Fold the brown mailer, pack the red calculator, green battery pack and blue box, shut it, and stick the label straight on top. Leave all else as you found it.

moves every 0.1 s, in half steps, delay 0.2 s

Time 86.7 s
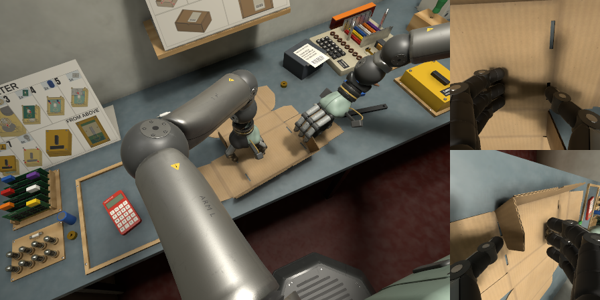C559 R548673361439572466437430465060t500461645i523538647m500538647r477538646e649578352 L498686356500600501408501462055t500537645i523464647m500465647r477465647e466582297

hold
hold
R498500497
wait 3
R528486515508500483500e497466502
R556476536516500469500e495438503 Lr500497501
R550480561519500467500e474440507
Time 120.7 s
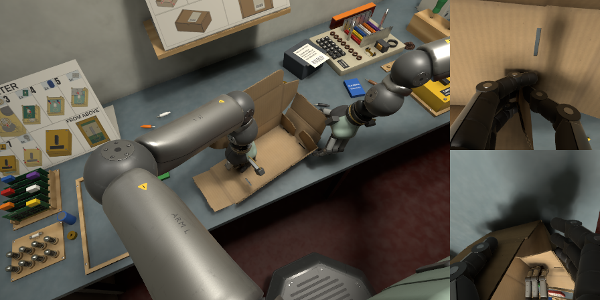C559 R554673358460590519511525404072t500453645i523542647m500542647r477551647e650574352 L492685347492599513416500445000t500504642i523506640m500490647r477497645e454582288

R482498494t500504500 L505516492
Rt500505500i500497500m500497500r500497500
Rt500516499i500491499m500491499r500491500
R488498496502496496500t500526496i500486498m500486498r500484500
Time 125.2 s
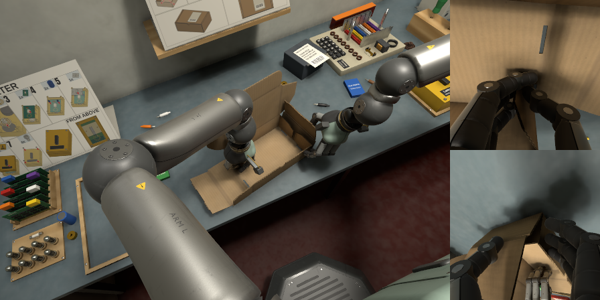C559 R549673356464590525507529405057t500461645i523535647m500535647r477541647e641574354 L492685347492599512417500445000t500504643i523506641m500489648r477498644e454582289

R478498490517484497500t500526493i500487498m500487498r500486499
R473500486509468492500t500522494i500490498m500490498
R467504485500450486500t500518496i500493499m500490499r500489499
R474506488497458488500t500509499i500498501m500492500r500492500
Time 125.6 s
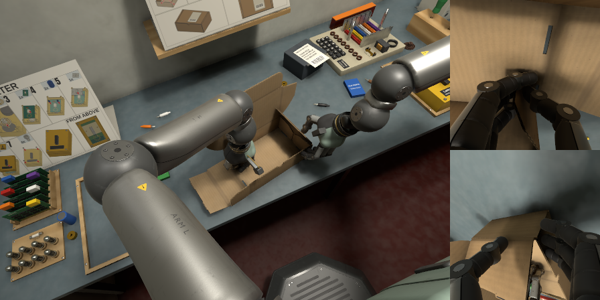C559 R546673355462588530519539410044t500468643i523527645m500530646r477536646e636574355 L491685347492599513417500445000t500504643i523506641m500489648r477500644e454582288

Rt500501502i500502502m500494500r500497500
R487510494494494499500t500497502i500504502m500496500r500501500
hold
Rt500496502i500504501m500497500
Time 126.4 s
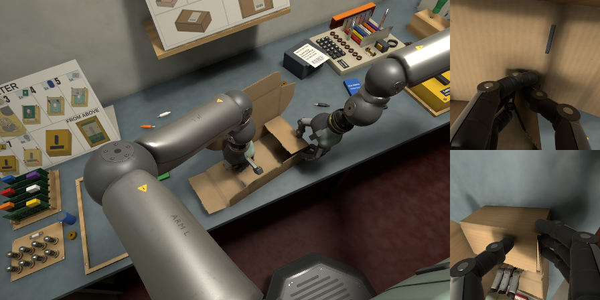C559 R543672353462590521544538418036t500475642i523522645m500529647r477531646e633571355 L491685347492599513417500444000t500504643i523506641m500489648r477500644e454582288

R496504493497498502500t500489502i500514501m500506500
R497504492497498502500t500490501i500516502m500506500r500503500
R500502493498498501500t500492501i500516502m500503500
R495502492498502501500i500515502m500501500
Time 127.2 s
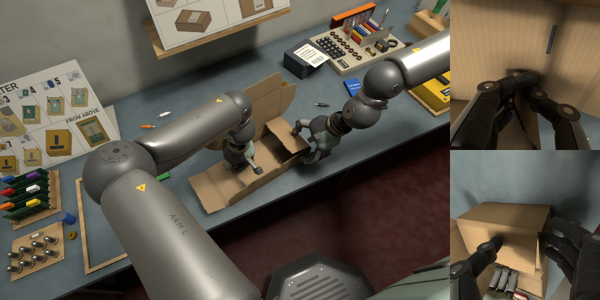C559 R541673351461590521544538418059t500459645i523541647m500536647r477536647e632571356 L491685347492599513417500445000t500504643i523506641m500489648r477500644e454582288

R484522501495468470500t500498500i500499500
R484528501491464463500t500507500i500498500m500496500r500496500
R485532502489472455500t500516498i500493499m500492499r500492499
R492534505486496455500t500524495i500487498m500488498r500488498
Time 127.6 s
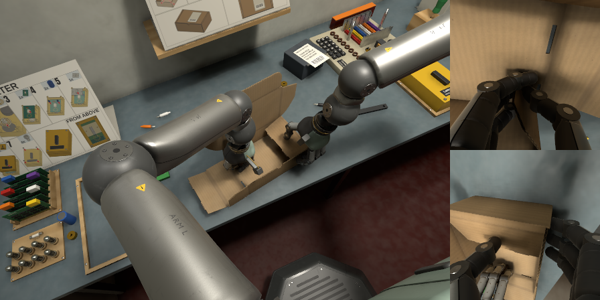C559 R537676351476596514561526426062t500457645i523540647m500537646r477536647e619569356 L491685347492599513417500445000t500504643i523506641m500489648r477500644e454582288

R499530510485524460500t500523495i500486499m500488498
R502522511489526474500t500515497i500486499m500488499r500492499
R503510508495512489500t500505500i500490500
Rt500497502i500494500m500494500r500495500
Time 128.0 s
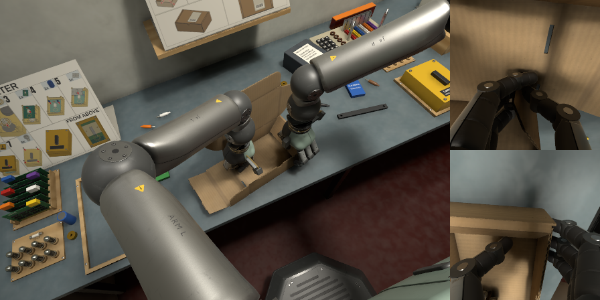C559 R536682351506600502563498423036t500477642i523534646m500531645r477528645e597571352 L491685347492599513417501445000t500504643i523506641m500489648r477500644e454582289

Rt500493502i500497500m500496500r500498500
Rt500493502i500499500m500498500
R503504505501498502500t500493501m500499500r500501500
R507504503504494502500t500491502i500502501m500503501r500504501
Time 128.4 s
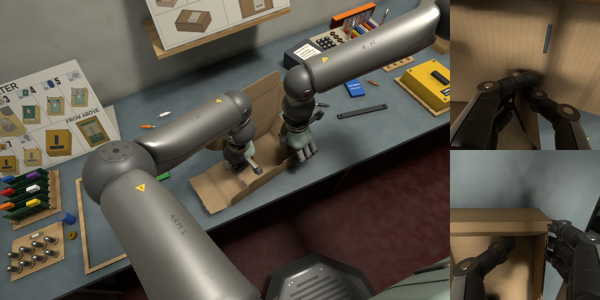C559 R536683351509600500561495421033t500477643i523530646m500528646r477526646e593572351 L491685347492599513417500445000t500504643i523506641m500489648r477500644e454582289

R509504504504492502500t500490502i500504501m500506501r500507501
R512506504504490502500t500491502r500508501
R514506500504490502500t500491501i500503500
R513504499504490502500t500496501i500499500m500500499r500501500
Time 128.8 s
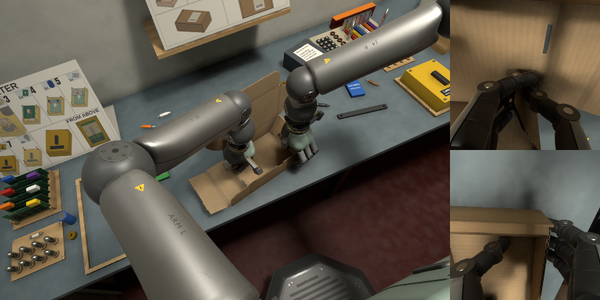C559 R537683352507600503565497424044t500469644i523533647m500531647r477530647e594572352 L491685347492599513417501445000t500504643i523506641m500489648r477500644e454582288

R511502503503476501500t500493500i500502500m500502500r500502500
R513502509502458499500
R515500512502446499500e499478498
R513500513502440499500t500498500i500499500m500499500r500499500e499476498
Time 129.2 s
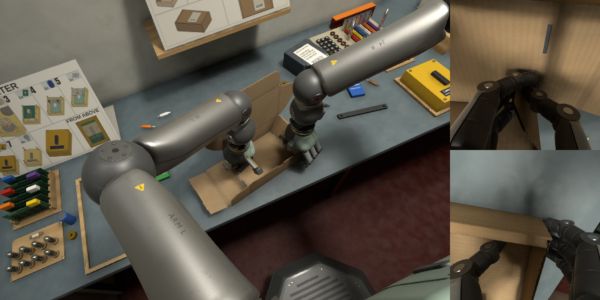C559 R539684352505600506577500436053t500463645i523534647m500533647r477534647e597571353 L491685347492599513417501445000t500504643i523506641m500489648r477500644e454582288

R511500514502438499500t500504500i500495500m500495500r500495500e511496503
R511500514503440498500t500508500m500499500e520508506
R507500512503448498500t500501500i500494500r500495500
R504500510502460499500t500502500i500499500m500499500r500499500
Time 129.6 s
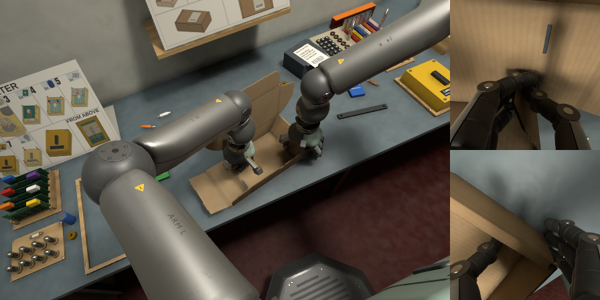C559 R542684355502600510597500476055t500461645i523533647m500534647r477533647e598567353 L491685347492599513417501445000t500504643i523506641m500489648r477500644e454582288

R500500507503466501500t500505499i500498499m500497499r500498499e515510505
R498500508503468501500t500507499i500498499m500495499r500497499
R496500509502468499500i500497499m500495499r500496499
R495500508502468499500t500507499i500497499r500495499
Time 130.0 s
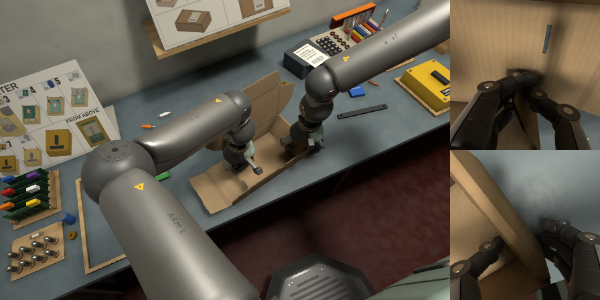C559 R542684357499599512600500508051t500463645i523530647m500532647r477531647e601568354 L491685347492599513417501445000t500504643i523506641m500489648r477500644e454581288

R497500507501470502500t500507499i500496500m500496500r500494500
R499500506501472502500t500507499i500496500m500496500r500496500e511504503
R500498504500474500500t500507499m500496500r500496500e514514503
R499498503500474500500t500507499i500497500m500496500r500497500
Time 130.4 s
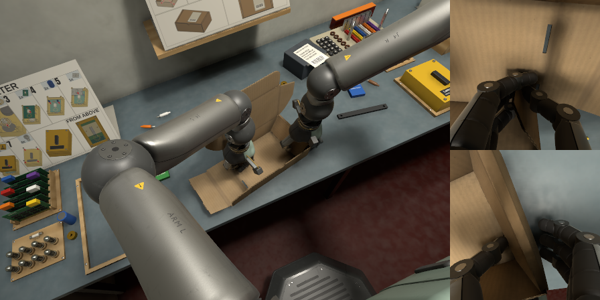C559 R541684358496599512596500529042t500468644i523527646m500528646r477527646e602567354 L491685347492599513417501445000t500504643i523506641m500489648r477500644e454581289

R498500504502474499500t500504500m500498500
R499500506503474501500t500504500i500498500m500498500r500498500
R499498503501482502500i500498500m500498500r500498500
Rt500504500i500498500r500498500
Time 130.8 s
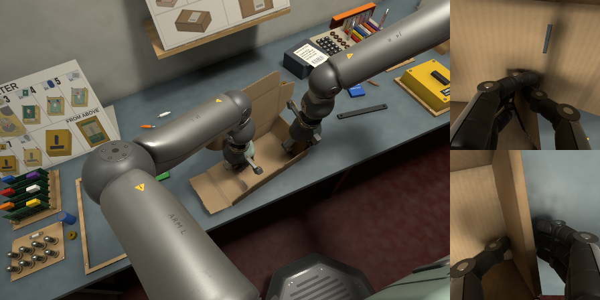C559 R540684359494599512587499550034t500472644i523523646m500523646r477523646e604568354 L491685347492599513417501445000t500504643i523506641m500489648r477500644e454582288

R503500501t500504499i500498500m500498500r500498500
Ri500498500m500498500r500498500
Rt500504499i500498500r500498500
R503500501501500502500t500504499
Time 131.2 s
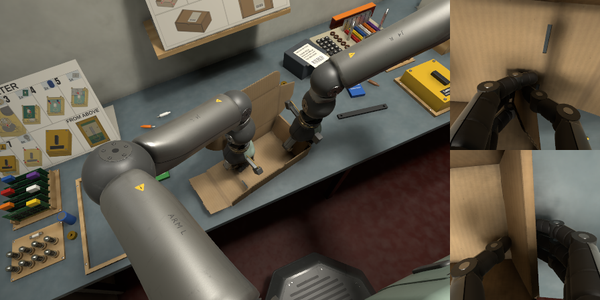C559 R540684360492599512584500555031t500473644i523521646m500521646r477521646e604567354 L491685347492599513417501445000t500504643i523506641m500489648r477500644e454582288

R506500501499500506500t500505499i500498500m500498500r500498500 L507512496
R507498503495500510500t500506499i500498500 L507508496
R507498503491500513500t500507499i500497500m500498500r500497500 L507504496
R506498501490500514500t500508498m500497499r500497499 L505500497
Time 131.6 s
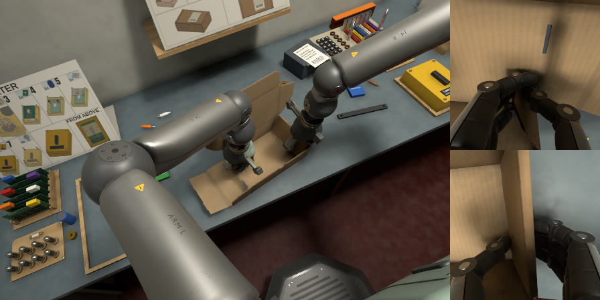C559 R540684360490599511584503554028t500474644i523519646m500520646r477519646e606567355 L491685347492599513417501445000t500504643i523506641m500489648r477500644e454582288

R506496501491500515500t500508498i500496499m500496499r500495499
R506496501491500515500t500508498i500495499m500496499r500494498
R504496500491500515500t500508498i500495499m500495500r500493499
R504496500491500515500t500509497i500495498m500495499r500493498
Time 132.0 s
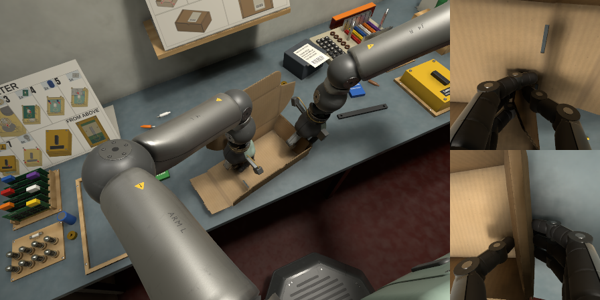C559 R541684361480598504583515554022t500478644i523517646m500518645r477518646e615568356 L491685347492599512416500445000t500504643i523506641m500489648r477499644e454581288

R502498499498500504500t500509497i500494498m500495499r500492498
R498502497509500487500t500510497m500494499r500492498
R493502497515500479500t500510497i500495499m500494499r500492498
R492502495516500476500t500510497i500494499r500492498
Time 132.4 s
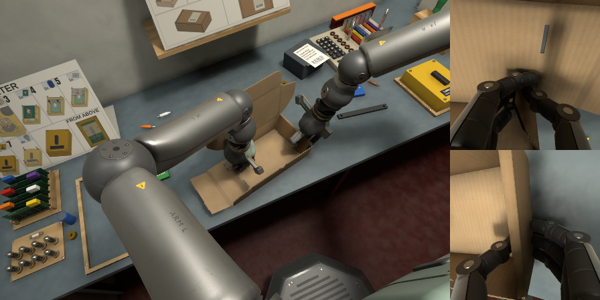C559 R542684361475597501582521553016t500481643i523514645m500515645r477515646e622570356 L492685347492599512416500445000t500504643i523506641m500489648r477499644e454581288

R492504495516500476500t500510497i500492498m500493498r500490497
R495506496516500476500t500510497i500490498m500491497r500489497
R495506496513500483500t500510497i500489497m500490497r500488496
hold
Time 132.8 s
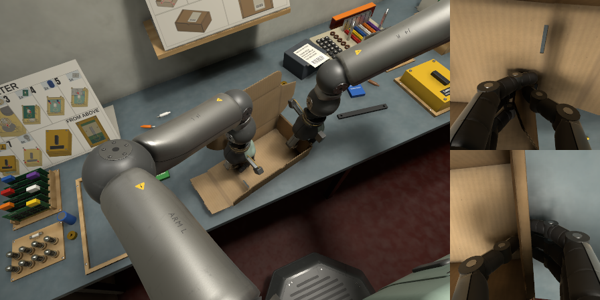C559 R541684361490599511584502554012t500485642i523514646m500514646r477514646e608568355 L491685347492599512416500445000t500504643i523506641m500489648r477499644e454581288

Rt500509496i500488495m500490496
Rt500510496m500489496r500488495
Ri500488495
R495504496501500494500
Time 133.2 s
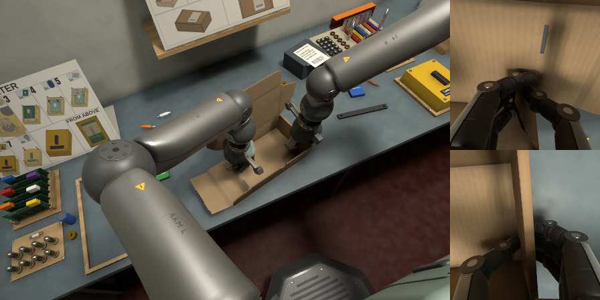C559 R541685361498599516584493554009t500487642i523513646m500513646r477513646e601567354 L491685347492599512416500445000t500504643i523506641m500489648r477499644e454581289

R495504496507498489500t500512495i500488495m500489495r500488495
R495506496509498485500
R495506496509500485500t500513495i500487495m500488495r500487495e457520487
R495506496511500484500
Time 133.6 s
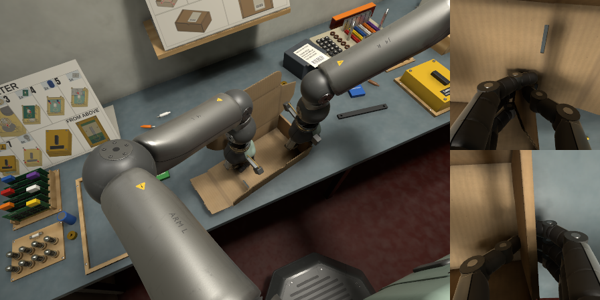C559 R541685361503598520583487554007t500487642i523513646m500512646r477512646e598567353 L491685347492599512417500445000t500504643i523506641m500489648r477499644e454581288

R496506498511498484500t500513495i500485494m500487495r500487494e454524484
R498504497507498489500
hold
Ri500484493m500486494r500486494
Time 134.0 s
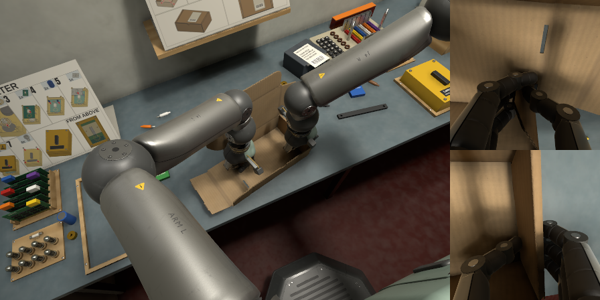C559 R541685361514595527580473553006t500489641i523513646m500512646r477511646e589570350 L491685347492599512416500445000t500504643i523506641m500489648r477499644e454581288

hold
Rt500511496i500485494m500488495r500488495
R496504498t500505499i500493498m500494498r500495498
R495504496t500499500i500501500m500501500r500501500
R495504496
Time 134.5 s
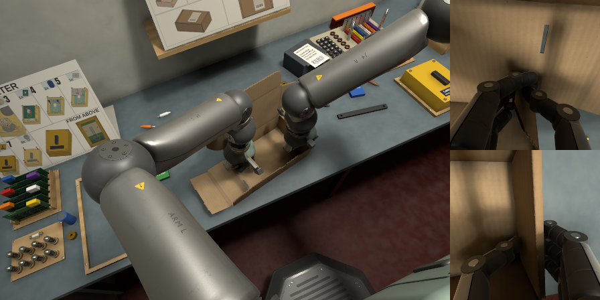C559 R541685361515595527580472553005t500489641i523513646m500512646r477511646e588571349 L491685347492599512416500445000t500504643i523506641m500489648r477499644e454581288

R493504497t500499500i500500499m500500499r500500499
Rt500499500i500499499m500499499r500499499
R493502497t500499500
Rt500499500i500497499
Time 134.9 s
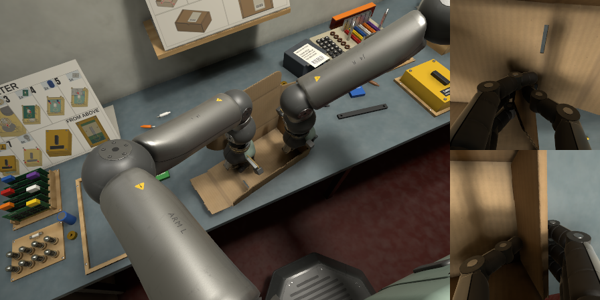C559 R540685360515595527580472553011t500488641i523517647m500516647r477515646e587571349 L491685347492599512416500445000t500504643i523506641m500489648r477499644e454581289

Ri500496499m500496499r500497499
Ri500495499r500496499
Rm500495498r500495498
Ri500494498m500494498
Ri500494498r500494498 L503504498
Rt500499500i500495498m500495498r500495498 L503508498
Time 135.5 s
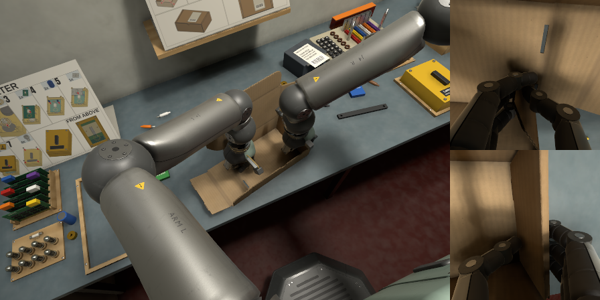C559 R540685360515595527580472553013t500486641i523518647m500517646r477516646e586571349 L491685347492599512416500445000t500504643i523506641m500489648r477499644e454581288

R500498496497510507500t500498500 L503512498
R504496495493522511500i500495498 L503514498
R507496496490528514500 L503514498
R507494496490530514500t500500501
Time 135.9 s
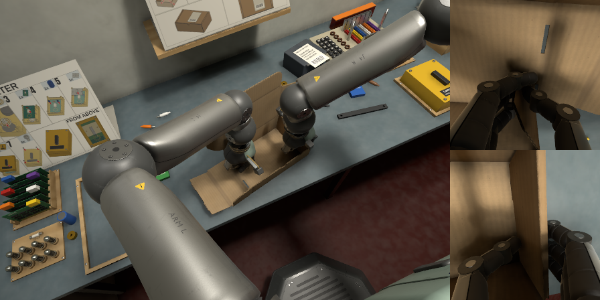C559 R540685360514595526582474551013t500485641i523517646m500516646r477516646e587571349 L491685347492599513417500445000t500504643i523506641m500489648r477499644e454582289

R508494495490528511500t500501500i500501500
R510494494491522508500t500502500i500503501
R511494491492518503500m500501500r500494497
R510494489493516500500t500504499i500503501m500503501
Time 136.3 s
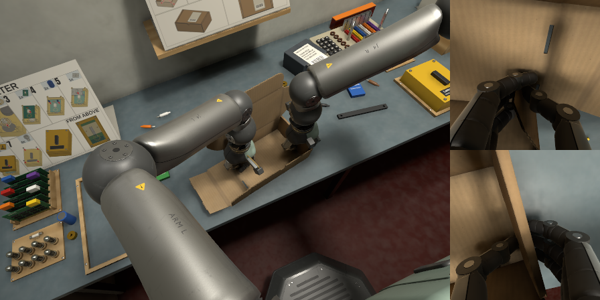C559 R542685359510598516593485534013t500482642i523513645m500513645r477516646e595572352 L492685347492599513417501445000t500504643i523506641m500489648r477499644e454582288

R507496489493520500500
R504496491493528500500t500505498
R502496496492532503500t500506498
R502496499493534504500 L500514496
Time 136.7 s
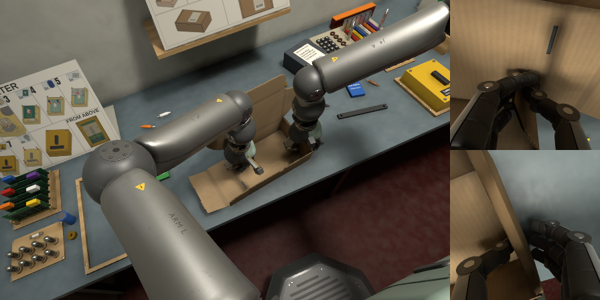C559 R543684357510599509597488521015t500482643i523516646m500515645r477514645e598573353 L492685347492599513417501445000t500504643i523506641m500489648r477499644e454582288

R501496502493534504500t500507497r500494498
R499496503493534504500
R499496503496526505500t500508496r500490497
R501496502499514503500t500509496r500487496
